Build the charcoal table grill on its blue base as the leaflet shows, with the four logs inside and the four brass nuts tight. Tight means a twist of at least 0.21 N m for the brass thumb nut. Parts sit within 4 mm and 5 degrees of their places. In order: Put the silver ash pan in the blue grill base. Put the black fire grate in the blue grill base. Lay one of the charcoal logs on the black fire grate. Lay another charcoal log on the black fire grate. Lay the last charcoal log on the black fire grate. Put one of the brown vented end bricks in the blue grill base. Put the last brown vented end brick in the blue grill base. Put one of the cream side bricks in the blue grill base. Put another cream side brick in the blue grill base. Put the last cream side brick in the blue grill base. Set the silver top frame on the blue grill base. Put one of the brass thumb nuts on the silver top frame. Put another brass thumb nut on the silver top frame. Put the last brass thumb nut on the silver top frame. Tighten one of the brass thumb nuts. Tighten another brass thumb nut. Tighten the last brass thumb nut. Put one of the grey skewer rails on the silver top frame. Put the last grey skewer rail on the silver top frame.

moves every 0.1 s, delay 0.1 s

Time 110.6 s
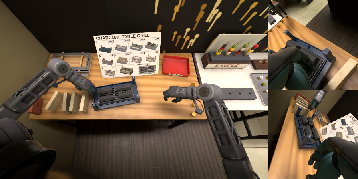C566 R551663309499600502410498543020t515529624i524565625m506564625r490540566e587615212 L426672325476597504405476518046t515484625i524423625m507423625r490460566e369614257 E535566

L472500508500469498500
L472500508500469498500
L471500508501469498500
L471501507502469498500
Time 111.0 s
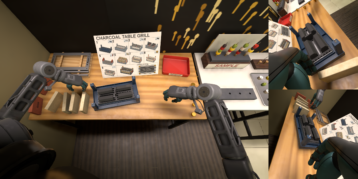C566 R551663309499600502410498543020t515529624i524565625m506564625r490540566e587615212 L412672328481598493407480469046t515484625i524423625m507423625r490460566e372618243 E535566

L471501507502470498500
L472500507502470498500
L471500507502469498500
L471500507502469498500e516512483
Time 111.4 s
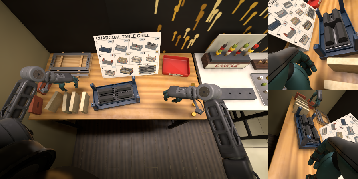C566 R551663309499600502410498543020t515529624i524565625m506564625r490540566e587615212 L400672331489599488430484431046t515484625i524423625m507423625r490460566e376621234 E535566

L471500507503470499500
L472500507503470499500
L472501506503469499500e511507490
L472501507503469500500e510506492
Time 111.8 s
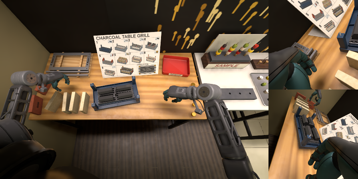C566 R551663309499600502410498543020t515529624i524565625m506564625r490540566e587615212 L388672334497599489467488407046t515484625i524423625m507423625r490460566e383626229 E535566

L471500506503469500500
L472500506503469500500
L472501506503469501500
L472501506503470501500
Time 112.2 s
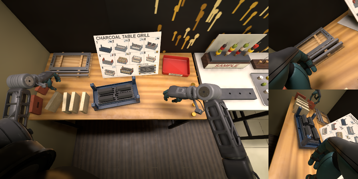C566 R551663309499600502410498543020t515529624i524565625m506564625r490540566e587615212 L376672337501600492511492401046t515484625i524423625m507423625r490460566e389630228 E535566

L472500507503469501500e507507506
L472500506502469502500e504505509
L471499507502469503500e510509514
L473500507502469502500
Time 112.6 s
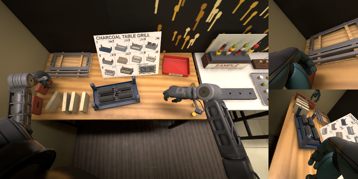C566 R551663309499600502410498543020t515529624i524565625m506564625r490540566e587615212 L364672340502600497553496416046t515484625i524423625m507423625r490460566e393633232 E535566

L473501506502469502500
L472501506502469503500
L473501507502469503500
L474502507501471503500
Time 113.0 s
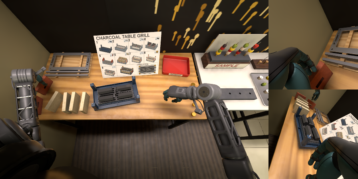C566 R551663309499600502410498543020t515529624i524565625m506564625r490540566e587615212 L353673342500600501585501448046t515484625i524423625m507423625r490460566e400638243 E535566

L476504506501473503500
L482507504500480502500
L490510503500488502500
L495507501500494501500
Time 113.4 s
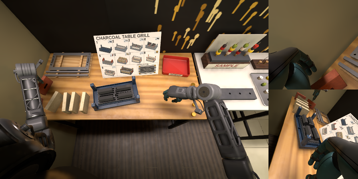C566 R551663309499600502410498543020t515529624i524565625m506564625r490540566e587615212 L345675344496600501597504475046t515484625i524423625m507423625r490460566e402640253 E535566

L499503501
hold
hold
L500505500t500495500i500505500m500505500
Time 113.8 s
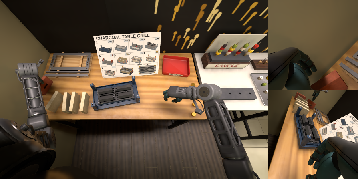C566 R551663309499600502410498543020t515529624i524565625m506564625r490540566e587615212 L344676345496600501597504477046t515484625i524423625m507423625r490460566e403640254 E535566

L500510500499501500500t500494500
L500516500t500494499i500505500m500505500
L500518500i500501500m500501500e500500498
L500516500t501492498i500504499m500504499r500500499e500500498
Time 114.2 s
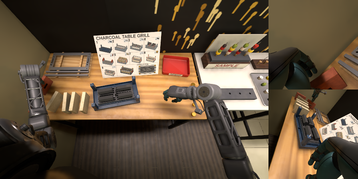C566 R551663309499600502410498543020t515529624i524565625m506564625r490540566e587615212 L344682345496600500597504476034t515477624i524428625m507428625r490460566e403640254 E535566

L500511500t500498500i500501500m500502500r499500500e500501499
L500506500t501492499i500505500m499505499r500500498
Lt500499500i500501500m500501500r500500501
Lt500504501i500499501m500499501
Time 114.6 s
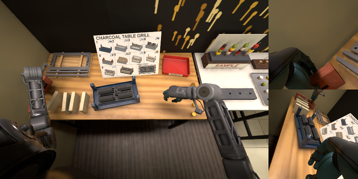C566 R551663309499600502410498543020t515529624i524565625m506564625r490540566e587615212 L344685345496600500597504476024t516471623i524432625m506432624r490460565e403640253 E535566

Lt499506501i500498500r500500501
Lt500498501i500505500m500504500
hold
Lt500495500m500505500
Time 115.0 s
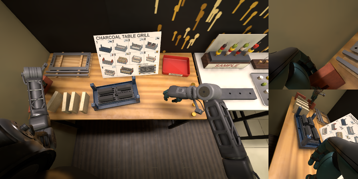C566 R551663309499600502410498543020t515529624i524565625m506564625r490540566e587615212 L344685345496600500597504476023t515472625i524435625m506434625r490460566e403640253 E535566

Lt500495500i500505500m500505500
Lt499500500i500505500m500505500
Lt500497499i500501499m500501499
Lt501488496i499503498m500504498r500500498
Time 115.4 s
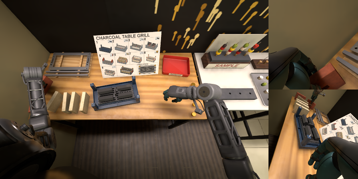C566 R551663309499600502410498543020t515529624i524565625m506564625r490540566e587615212 L344685345496600500597504476020t515472625i524438626m506438625r490460566e403640253 E535566

Lt502480494i499506498m499506497r500500497
Lt502480493i498509497m499509496r500500497
Li499510497r500500497
Lm500510496r500500497
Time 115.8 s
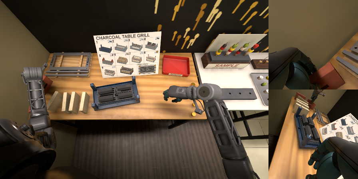C566 R551663309499600502410498543020t515529624i524565625m506564625r490540566e587615212 L344685345496600500597504476017t515469624i523437625m506437625r490460563e403640253 E535566

Li499510497r500500497
Lr500499497
L500498501
L500496501r500499497
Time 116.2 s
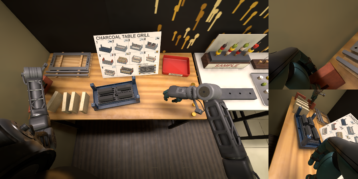C566 R551663309499600502410498543020t515529624i524565625m506564625r490540566e587615212 L344685344496600500597504476017t516469624i524437625m507437625r490459559e403640253 E535566

L502492500500501500500
L506487500500503501500
L517480499500508501500r500499499
L529472499500514500500
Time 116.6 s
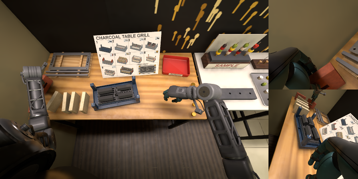C566 R551663309499600502410498543020t515529624i524565625m506564625r490540566e587615212 L348680344495600500596504471017t515469624i524437625m507437625r490458556e403640251 E535566

L539468498500519500500e496498476
L544467498499522500500e483491472
L547467497499523500500e480489474
L548467498499524500500e485491480
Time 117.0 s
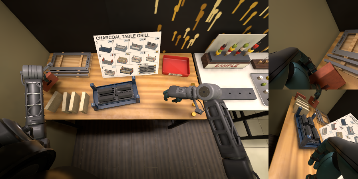C566 R551663309499600502410498543020t515529624i524565625m506564625r490540566e587615212 L365667343495600501583505444017t515469624i524437625m507437625r490457556e399638240 E535566

L551470498499525499500e491494485
L552473497499525499500e491494488
L553476497499526500500e491494490
L554478497499527500500e490493494
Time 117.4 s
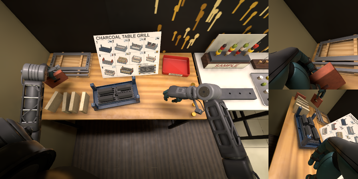C566 R551663309499600502410498543020t515529624i524565625m506564625r490540566e587615212 L387655342495600502557504418017t516469624i524437625m507437625r490457556e395635235 E535566

L555482498500527500500e490494497
L556486498500527500500e489494500
L557490497499528500500
L558492497499528500500
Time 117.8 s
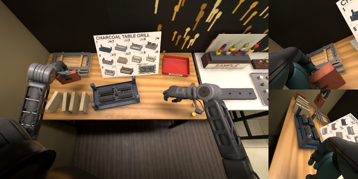C566 R551663309499600502410498543020t515529624i524565625m506564625r490540566e587615212 L411650341495600503521504402017t516469624i524437625m507437625r490457556e391632235 E535566

L558496497500529500500
L558498497500529500500
L558499497500528500500
L558499498500528500500
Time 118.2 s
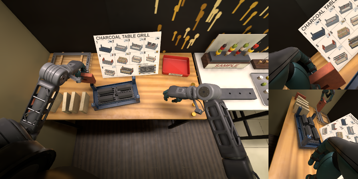C566 R551663309499600502410498543020t515529624i524565625m506564625r490540566e587615212 L435649339496600504480504402017t516469624i524437625m507437625r490457556e387631241 E535566

L558499498500529500500
L558499498500529500500
L558499498500528500500
L558499497500528500500
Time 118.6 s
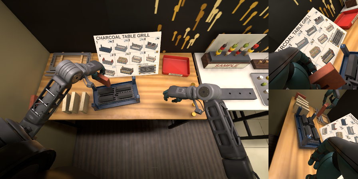C566 R551663309499600502410498543020t515529624i524565625m506564625r490540566e587615212 L459649338497600506442503418017t516469624i524437625m507437625r490457556e386630255 E535566

L558498497501528499500
L558498498501529499500
L558499498500529500500
L557500499500528500500
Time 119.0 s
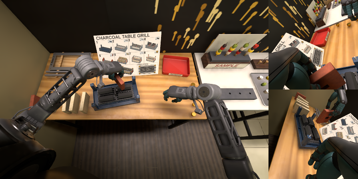C566 R551663309499600502410498543020t515529624i524565625m506564625r490540566e587615212 L484649336499600507414503449017t516469624i524437625m507437625r490457556e392630274 E535566

L554505499500526499500
L548511499501523499500
L532515499501516499500
L516515500500508500500
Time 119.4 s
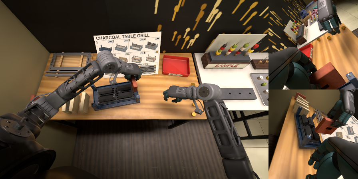C566 R551663309499600502410499543020t515529624i524565625m506564625r490540566e587615212 L503653335502600508402504479017t516469624i524437625m507437625r490457556e403630286 E535566

L505509501
L502502501
hold
hold
L500504500501500499500
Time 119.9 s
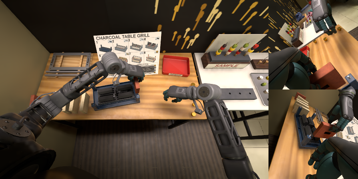C566 R551663309499600502410498543020t515529624i524565625m506564625r490540566e587615212 L505656335502600508402503481017t516469624i524437625m507437625r490457556e404630286 E535566

L500508499
L500509499
L500506500500500499500
L500503498
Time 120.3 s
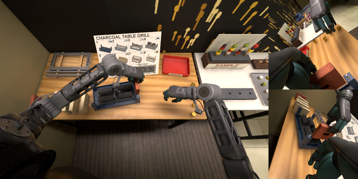C566 R551663309499600502410498543020t515529624i524565625m506564625r490540566e587615212 L505659335503600509402505481017t516469624i524437625m507437625r490457556e404631284 E535566

L500502496
L501504498499500500500
L500508502498500500500
L499514504497500499500
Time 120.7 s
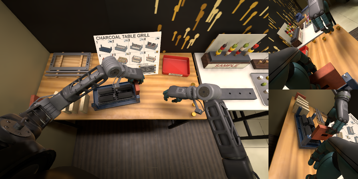C566 R551663309499600502410498543020t515529624i524565625m506564625r490540566e587615212 L505661334504600508402505481017t516469624i524437625m507437625r490457556e403631283 E535566

L498519504497500499500
L498524503497500500500
L499525502498500500500
L500521501
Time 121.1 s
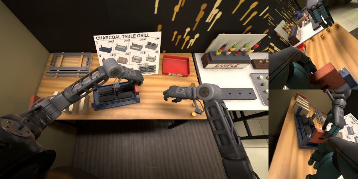C566 R551663309499600502410498543020t515529624i524565625m506564625r490540566e587615212 L504670335504600503402505481017t516469624i524437625m507437625r490457556e404632282 E535566

L500515500
L500509500e502504495
L500506501
L501503501
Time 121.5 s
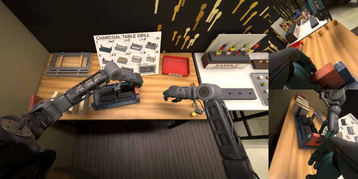C566 R551663309499600502410498543020t515529624i524565625m506564625r490540566e587615212 L504676335504600503402505481017t516469624i524437625m507437625r490457556e405633281 E535566

L503502501
L503504500
L501506500
L499507500
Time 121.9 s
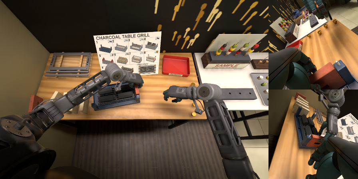C566 R551663309499600502410498543020t515529624i524565625m506564625r490540566e587615212 L505679335504600503402505481017t516469624i524437625m507437625r490457556e406634280 E535566

L499507500
Lt502482495r500499500
hold
hold
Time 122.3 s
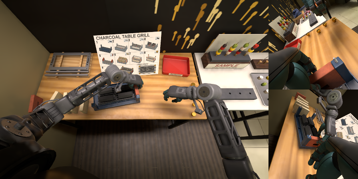C566 R551663309499600502410498543020t515529624i524565625m506564625r490540566e587615212 L505681335504600503402505481017t516469624i524438625m507438625r490457556e406634280 E535566

hold
L499501501t501490498i499505499m500505498
Lt500500499i500501500m500501500
Lt500502500i500498500m500498500
L500500500t500504500i500496500m500496500
Lt500506500i500493500m500493500r500501502
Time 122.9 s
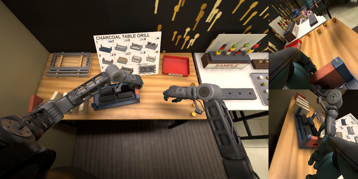C566 R551663309499600502410498543020t515529624i524565625m506564625r490540566e587615212 L505681335504600503402505481021t516472624i524436625m507436625r490456556e406634280 E535566

L500500500t499505500r500501505
Lt499502500i500497500r500501505
Lm499500500r500501505
Lr500501504
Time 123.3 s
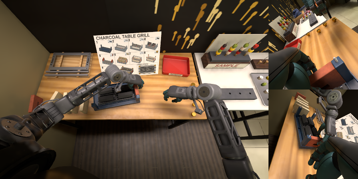C566 R551663309499600502410498543020t515529624i524565625m506564625r490540566e587615212 L505681335504600503402505481032t515477624i524430625m507430626r490458561e406634280 E535566

Lr500502504
L500496500
L500489500
L495477499500497500500r500500501
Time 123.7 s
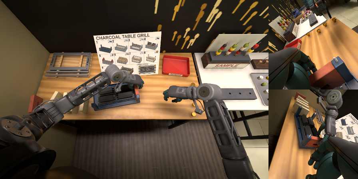C566 R551663309499600502410498543020t515529624i524565625m506564625r490540566e587615212 L505680335504600503402505481031t515476624i524430625m506430625r490460565e406634280 E535566

L486466497500492500500
L471467494499485500500
L456477493499476500500e468497467
L447489491500471500500e468499452
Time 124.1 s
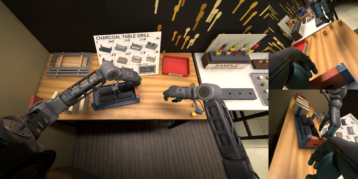C566 R551663309499600502410498543020t515529624i524565625m506564625r490540566e587615212 L496667334504600503406505466031t515476624i524430625m506430625r490460566e396632273 E535566

L444498490500469500500e473499443
L443501491500468500500
L443503491499468500500
L442504490500468500500
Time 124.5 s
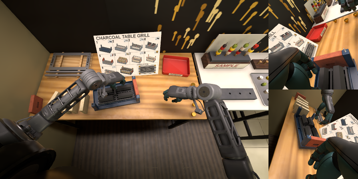C566 R551663309499600502410498543020t515529624i524565625m506564625r490540566e587615212 L475666331503600504427505432031t515476624i524430625m506430625r490460566e388631255 E535566

L442504490500468501500
L442503490500468501500
L443503491500468501500
L442504491500468501500e503489460
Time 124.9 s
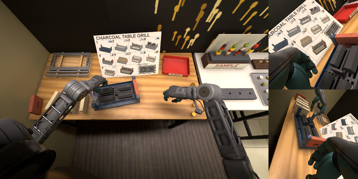C566 R551663309499600502410498543020t515529624i524565625m506564625r490540566e587615212 L448667327501600505471505405031t515476624i524430625m506430625r490460566e389629225 E535566

L442504490499468500500e492483472
L442503491500468500500e490482478
L443504490500468501500e489482483
L444504491500469501500e490484487
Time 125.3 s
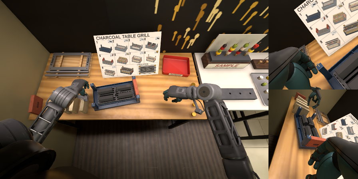C566 R551663309499600502410498543020t515529624i524565625m506564625r490540566e587615212 L426668323500600504511504401031t515476624i524430625m506430625r490460566e387623216 E535566

L443503492500469500500e492486491
L443503491500468500500e501495490
L442503490500468500500e511504491
L443503490500468500500e517511494
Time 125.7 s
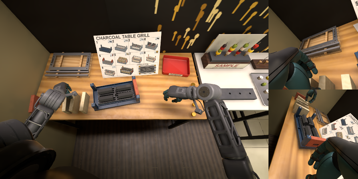C566 R551663309499600502410498543020t515529624i524565625m506564625r490540566e587615212 L402669319498600503554504416031t515476624i524430625m506430625r490460566e384618212 E535566

L443503491500469501500e516513500
L444503491500469501500e514514506
L444503491499468500500e511514511
L443503491500468500500e508515516
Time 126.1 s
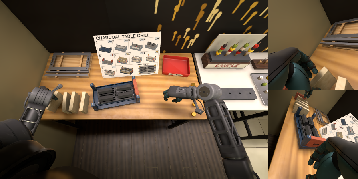C566 R551663309499600502410498543020t515529624i524565625m506564625r490540566e587615212 L375670315497600502588504453031t515476624i524430625m506430625r490460566e391624212 E535566

L443503491500469501500e505515520
L445504491499470501500e502514524
L447504492500471500500e499511527
L457507494500476500500e498508524
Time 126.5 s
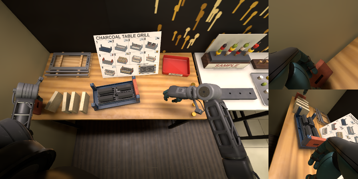C566 R551663309499600502410498543020t515529624i524565625m506564625r490540566e587615212 L354672311496600500600504491031t515476624i524430625m506430625r490460566e392628218 E535566

L474511496500485501500
L489510499500493501500
L497506500
hold
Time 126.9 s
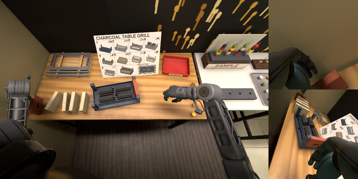C566 R551663309499600502410498543020t515529624i524565625m506564625r490540566e587615212 L341676309496600500599504516031t515476624i524430625m506430625r490460566e392631225 E535566

hold
hold
L500505500
L500510500
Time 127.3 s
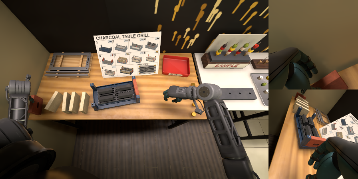C566 R551663309499600502410498543020t515529624i524565625m506564625r490540566e587615212 L341676309496600500599504516031t515476624i524430625m506430625r490460566e392631225 E535566

L501516500
L501518500
L500516500
L500511500
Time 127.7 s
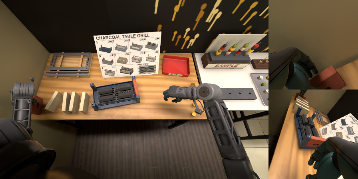C566 R551663309499600502410498543020t515529624i524565625m506564625r490540566e587615212 L341683309496600500599504516031t515476624i524430625m506430625r490460566e394632226 E535566

L500506500
hold
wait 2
Lt500495500i500505500m500505500
hold
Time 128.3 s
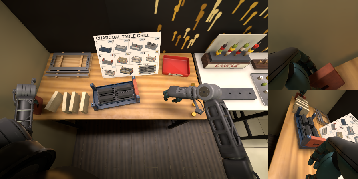C566 R551663309499600502410498543020t515529624i524565625m506564625r490540566e587615212 L341685309496600500599504516031t515476624i524430625m506431625r490460566e394632226 E535566

Lt500495500i500505500m500505500
Lt500495500i500505500m500505500
Lt500496500i500505500m500505500
Lt500499500i499501500m500501500
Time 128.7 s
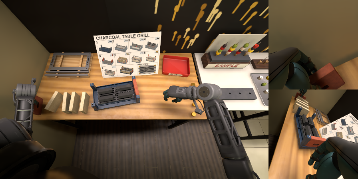C566 R551663309499600502410498543020t515529624i524565625m506564625r490540566e587615212 L341685309496600500599504516020t515471625i524436626m506436626r490460566e394632226 E535566

Lt501491498i499503499m500504498r500500499
Lt502483494i498507497m500507496r500500497
Lt502479492i499510496m500510495
Lt502481493r500500497
Lt502480494i499511497m499511496r500500497
